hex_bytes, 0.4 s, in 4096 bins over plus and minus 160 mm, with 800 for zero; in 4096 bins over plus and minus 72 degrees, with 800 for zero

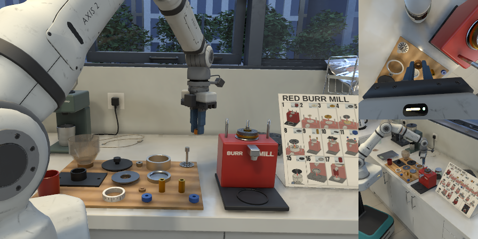R 61 202 796, 0 100 1, 64 0 -76, 19. Base. Camera 1158, 0 21 98, 100 -2 0

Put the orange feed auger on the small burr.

947AD248C8037FB8DAE85800800800
